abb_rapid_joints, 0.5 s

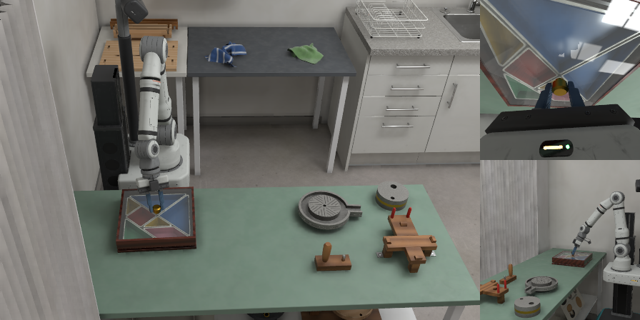R joints 96 2 138 30 19 -49, 55 -408 80, 12 -41 -91, 96 28 0, 31. Torso joints 344. Base. Camera 211 -1860 1419, 8 79 -61, 100 -7 3
MoveAbsJ [95.8,2.1,138.1,30.0,18.7,-48.5], vmax, fine, tool0;
g_MoveTo 31.0;
Set_torso [344.2];
Set_base [0.0,0.0,0.0];

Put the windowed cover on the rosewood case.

MoveAbsJ [95.9,2.8,138.6,32.2,17.7,-51.0], vmax, fine, tool0;
g_MoveTo 1.1;
